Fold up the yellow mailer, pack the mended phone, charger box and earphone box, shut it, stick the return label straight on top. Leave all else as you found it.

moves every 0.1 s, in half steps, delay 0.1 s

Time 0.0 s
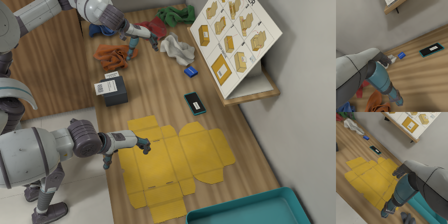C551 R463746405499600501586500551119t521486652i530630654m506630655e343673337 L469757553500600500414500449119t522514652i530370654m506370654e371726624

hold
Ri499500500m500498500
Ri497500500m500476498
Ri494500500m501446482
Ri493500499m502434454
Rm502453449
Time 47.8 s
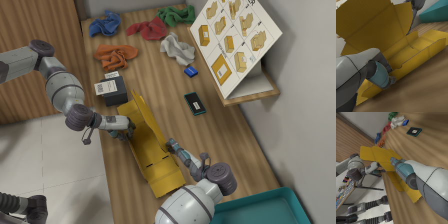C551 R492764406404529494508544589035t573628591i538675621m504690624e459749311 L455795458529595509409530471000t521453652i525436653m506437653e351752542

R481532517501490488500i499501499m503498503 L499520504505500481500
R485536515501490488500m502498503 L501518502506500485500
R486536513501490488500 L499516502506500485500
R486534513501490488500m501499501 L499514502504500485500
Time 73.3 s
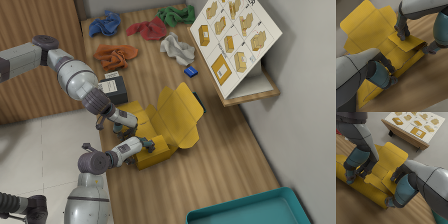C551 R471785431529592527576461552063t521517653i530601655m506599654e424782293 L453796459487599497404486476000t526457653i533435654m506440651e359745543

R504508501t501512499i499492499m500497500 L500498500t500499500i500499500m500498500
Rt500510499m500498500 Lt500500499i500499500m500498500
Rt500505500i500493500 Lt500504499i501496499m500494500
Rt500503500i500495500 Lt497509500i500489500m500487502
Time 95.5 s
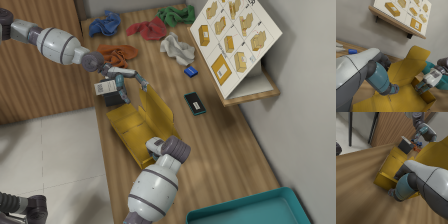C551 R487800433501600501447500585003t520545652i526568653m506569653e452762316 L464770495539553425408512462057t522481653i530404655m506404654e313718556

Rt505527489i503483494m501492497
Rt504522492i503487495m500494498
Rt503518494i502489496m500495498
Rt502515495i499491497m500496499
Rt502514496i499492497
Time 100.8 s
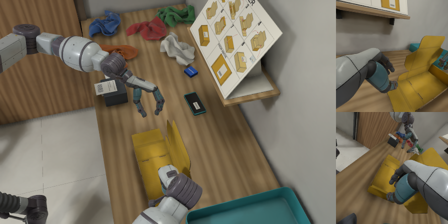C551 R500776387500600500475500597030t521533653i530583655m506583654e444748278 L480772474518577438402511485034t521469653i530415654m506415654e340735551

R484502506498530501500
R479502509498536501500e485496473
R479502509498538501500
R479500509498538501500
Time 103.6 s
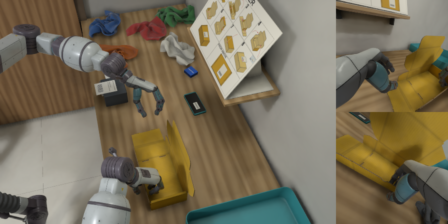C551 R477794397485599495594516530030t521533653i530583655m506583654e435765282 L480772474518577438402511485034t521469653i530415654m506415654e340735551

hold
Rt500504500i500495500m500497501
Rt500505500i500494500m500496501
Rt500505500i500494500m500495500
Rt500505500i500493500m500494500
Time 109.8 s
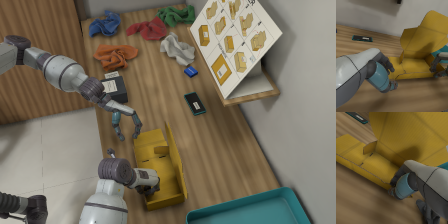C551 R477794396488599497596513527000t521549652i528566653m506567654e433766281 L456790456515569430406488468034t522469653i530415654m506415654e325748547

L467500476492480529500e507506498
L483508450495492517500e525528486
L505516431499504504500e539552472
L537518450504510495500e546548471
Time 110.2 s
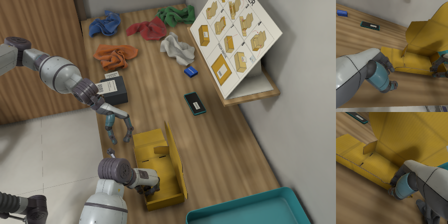C551 R476794396488599497596513527000t521549652i528566653m506567654e433766281 L449790449512568427415469457034t522469653i530415654m506415654e326751545

L560510488505514489500e544526483
L556506508505520483500e528504496
L539508509507524477500e512494503
L529504506508526473500i500499500
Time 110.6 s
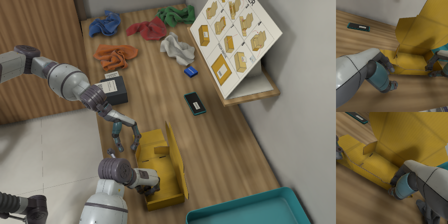C551 R477794396488599497596513527000t521549652i528566653m506567654e433766281 L457793444509569428409476466033t522469653i530416654m506415654e334757541

L526506503508528473500
L527506501508528473500i500498500
L525506499508526473500i501498501
L524508494506526473500
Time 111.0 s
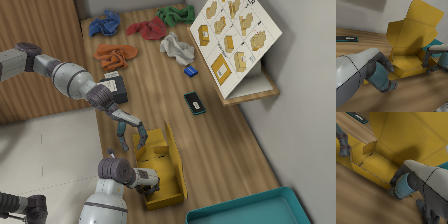C551 R477794396488599497596513527000t521549652i528566653m506567654e433766281 L463794444509571430401497484033t522469653i530416654m506415654e337755543

L526506489505526474500
L528504473505518483500
L529502456502506494500
L519500454497492510500i500498500
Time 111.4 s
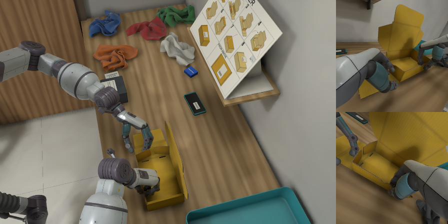C551 R477794396488599496596513527000t521549652i528566653m506567654e433766281 L468795442509573432401514502033t522469653i530415655m506415654e342754542

L509498461494478521500
L501496467493472525500i499499500
L495498465493472525500
L489498459495480519500
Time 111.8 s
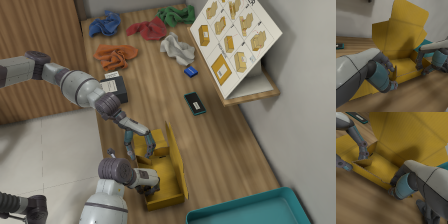C551 R477794396488599497596513527000t521549652i528566653m506567654e433766281 L470794433509571430401502490035t521469653i530414655m506415654e346763536

L481500455497488512500
L486500469
Li500501500
hold
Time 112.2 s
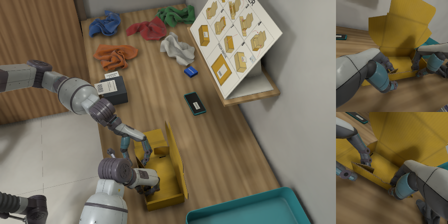C551 R477794396488599497596513527000t521549652i528566653m506567654e433766281 L467794426510570429402493480035t521469653i529413655m506415654e347770530

Li501502499
hold
hold
L502502501
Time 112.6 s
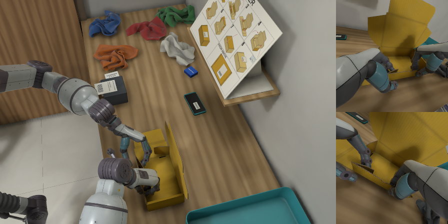C551 R477794396488599497596513527000t521549652i528566653m506567654e433766281 L467794425509570429402493480034t521469653i530414654m506415654e347770530

L502504501
hold
Li500502500
hold
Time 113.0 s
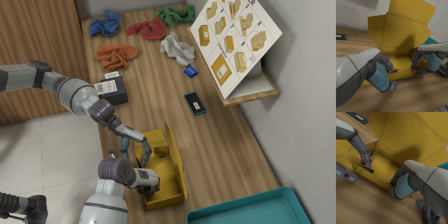C551 R477794396488599497596513527000t521549652i528566653m506567654e433766281 L467794425509570429402493480034t521469653i530415654m506415654e347770530

hold
L513502527501504496500i499501500e500476521
L523504552503510490500
R496520499 L518504561505520483500
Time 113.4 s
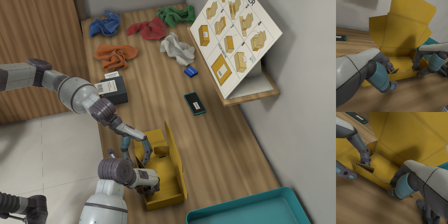C551 R476794396488599497596513527000t521549652i528566653m506567654e433766281 L469794429510571430402495482034t521469653i530416654m506415654e347769531

L504504553507526477500
L496504553508526473500i500499500
L491504562507520475500
L485498577501498488500
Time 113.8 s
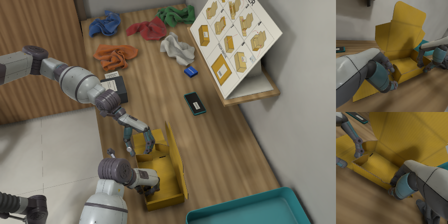C551 R476794396488599497596513527000t521549652i528566653m506567654e433766281 L469795440510573432401512499034t521469653i529415654m506415654e343757540

L476492591494478500500
L468494599492474508500
L462500604489476509500e429436532
L462510606489482509500
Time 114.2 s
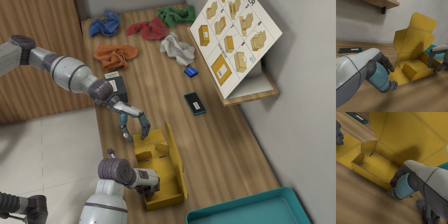C551 R476794396488599497596513527000t521549652i528566653m506567654e433766281 L464793460518570431402512486034t521469653i529415654m506415654e330748547

R498516499499500504500 L464514598490488507500
R512496503496500513500e519490514 L478514564494494507500
R525470507494500521500e540480534 L492510527497498503500
R537448510493502525500e551474548 L501510504
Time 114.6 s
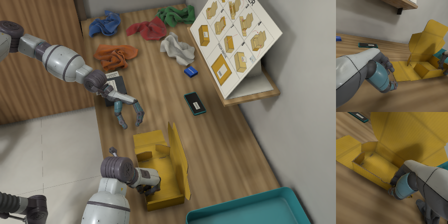C551 R478793397482598495595518527000t521549652i528566653m506567654e435765282 L457796476521567429403506478034t521469653i529415654m506415654e319733553

R538438511492502527500e552472552 L501508502
R539436511493500525500e555458549 L499506504
R532442511493500523500e557442535 L497506503
R521462506496500515500e539454517
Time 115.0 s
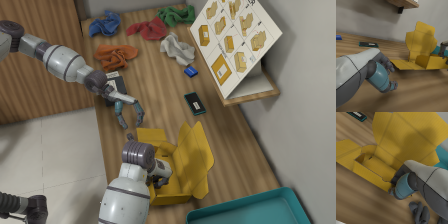C551 R485780399465593490590536525000t522549652i528567653m506567654e445759292 L458797477520567429403506478034t521469653i529415654m506415654e319733553

Re515480504 L500502500
hold
hold
hold
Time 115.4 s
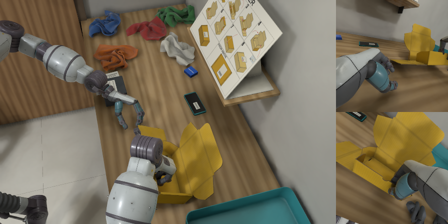C551 R486777399460591489588541524000t522550652i528567653m506567654e450753294 L458797477520567429403506478034t521469653i529415654m506415654e319733553

hold
R502502501 L499502502
R502504501
hold
L498500499
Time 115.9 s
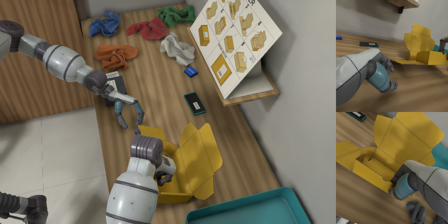C551 R486777399461591489588541524000t522550652i528567653m506567654e450753294 L457797477520567429403506478034t521469653i529415654m506415654e319733553

hold
hold
L512500480500502500500
R500500500 L526500460500506500500
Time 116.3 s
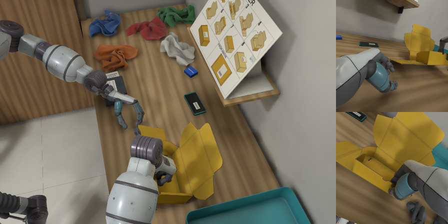C551 R486777399461591489588541524000t522550652i528567653m506567654e450753294 L457797477520567429403506478034t521469653i529415654m506415654e319733553

L533500449500506500500
R498504499501500498500 L531500455500506500500
R481520495503500490500 L522498467501506496500
R463536490505500481500 L516494482502508492500i501500500
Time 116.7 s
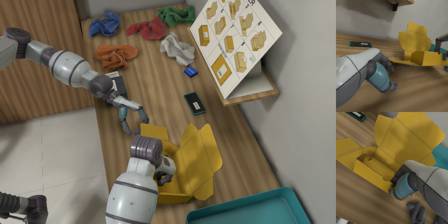C551 R486778399462592490588540524000t522550652i528567653m506567654e450753294 L464797468517567428402506483034t521469653i529415654m506415654e326740550

R456546486505500474500 L512492489503508490500
R460548489505500474500t504529487i501480491 L512492489503510488500
R467550491506500479500 L512496487503510490500
R474550495505498483500 L513494489503508490500e517500499
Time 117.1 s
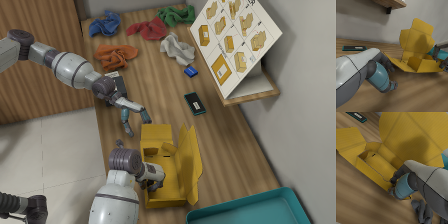C551 R479787397478597494594523525000t525549653i535566654m506564653e442758285 L466796465517567428402514489034t521469653i530415654m506415654e329742549

R482546497504498487500t497532486i492482492m500493497 L513494489503508490500
R488540497502498492500 L511494491503508490500i500500501
R495534495 L508496494502506494500
Rt501533485i496483492m501492496 L505496495
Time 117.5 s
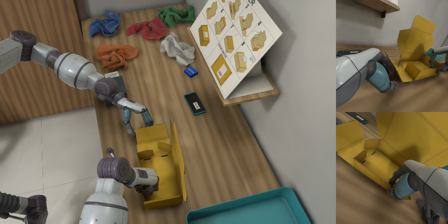C551 R476794397488599497596513527000t524548653i532566654m506564653e436761279 L468795463518567428402520495034t521469653i530415655m506415654e332743549

Li500499500
R500520494
Li500498500
L502490501
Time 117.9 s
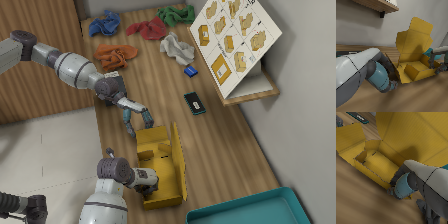C551 R476794397488599497595513527000t524548653i528566653m506564653e436761279 L468794463518567428402520495033t521469653i529416655m506415654e333743549

L501480502i501498500
L501472504
L499472502
L501480502
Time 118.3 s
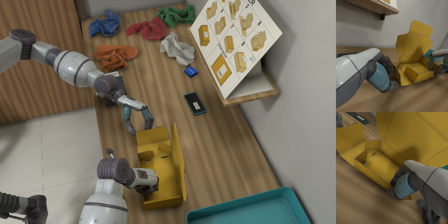C551 R476794397488599497595513527000t524548653i528566653m506564653e436761279 L468790464518567428402521495034t521469653i530415655m506415654e332742549

hold
hold
hold
R497520497 L500490506
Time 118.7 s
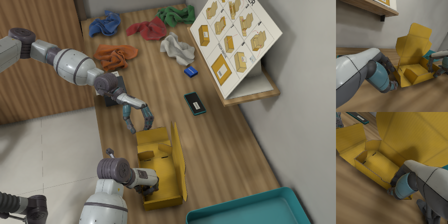C551 R476794397488599497595513527000t524548653i528566653m506564653e436761279 L468788464517567428402521495034t521469653i530415655m506415654e332740550

R495522496 L499478512
L500470516
R497522497 L501472517
L517474513501500504500
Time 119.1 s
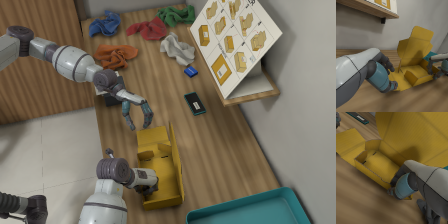C551 R475794397488599497595512527000t524548653i528566653m506564653e436761279 L468784467518567428402521495034t521469653i530414655m506415654e330738551

L536478504502498509500i500501500e535492502
L555486490505498512500
L562502480505498512500
L557520468504498507500
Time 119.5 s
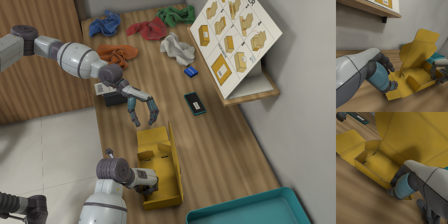C551 R475794397488599497596512527000t524548653i528566653m506564653e436762279 L475780467514570430401515495034t521469653i530415655m506415654e337737551

L546534463
L539540459
L536540462
L524526474
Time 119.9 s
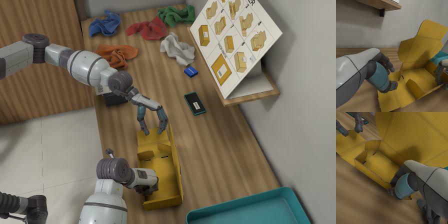C551 R475794397488599497596512527000t523548653i528566653m506564653e436762279 L484787459513571430401512495034t521469653i530415655m506415654e348745546

hold
L500502500
hold
hold
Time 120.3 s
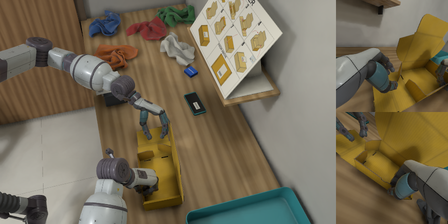C551 R475794397488599497595512527000t523548653i528566653m506564653e436762279 L486789456513571431401513494034t521469653i530415655m506415654e351748544

R501522498498502508500
R504522499496502513500
R506522500496500515500
R504524499496500513500e508498508 L504502501
